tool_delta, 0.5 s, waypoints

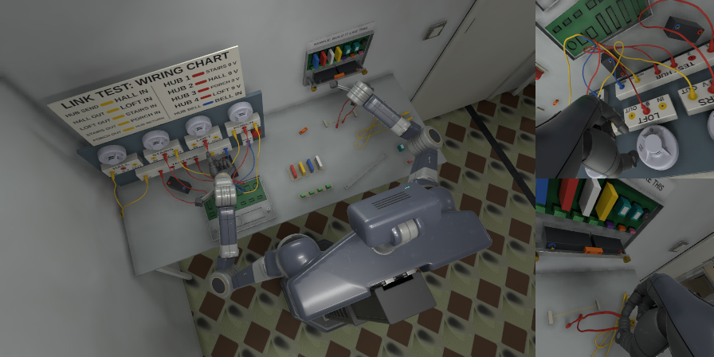R 324 1189 795, 0 100 0, 42 0 91, 0, tips 17 40 107, 19 52 108, 7 45 63, -10 43 56, -22 42 51. L -247 1148 528, -45 0 89, -23 -97 -11, 16, tips 15 -25 125, 15 -69 125, 6 -44 74, -10 -40 66, -22 -39 60. Base. Camera 1474, -3 93 36, 100 3 0

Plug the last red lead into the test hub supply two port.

R487464495500500500501t502515490i503486490m500500500r500500501l501499500 L500500500500500500501t500501500i500500500m500500500r500500500l500500500 B500500500
